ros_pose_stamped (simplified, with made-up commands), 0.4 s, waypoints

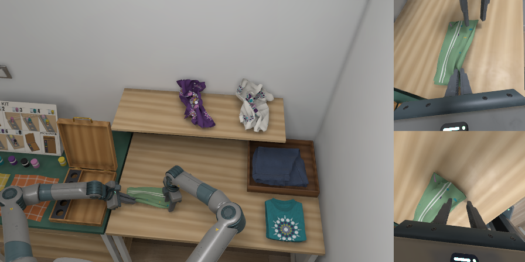R 632 -141 38, -5 17 -98, -86 -51 -4, 46. L 636 50 20, 32 -48 -82, -91 -39 -12, 6. Base. Camera -204 -434 1637, 64 11 -76, 16 -99 -1
right_pose: {position: {x: 0.6320, y: -0.1410, z: 0.0380}, orientation: {x: -0.868, y: 0.489, z: 0.066, w: 0.061}}
right_gripper: {position: 0.0460}
left_pose: {position: {x: 0.6356, y: 0.0499, z: 0.0195}, orientation: {x: 0.786, y: -0.540, z: 0.279, w: 0.113}}
left_gripper: {position: 0.0062}
base: {forward: 0.0000, left: 0.0000, turn_left: 0.000}

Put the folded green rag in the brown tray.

right_pose: {position: {x: 0.6349, y: -0.1432, z: 0.0146}, orientation: {x: -0.867, y: 0.489, z: 0.066, w: 0.061}}
left_pose: {position: {x: 0.6355, y: 0.0502, z: 0.0178}, orientation: {x: 0.787, y: -0.540, z: 0.277, w: 0.114}}
left_gripper: {position: 0.0066}
base: {forward: 0.0000, left: 0.0001, turn_left: 0.000}
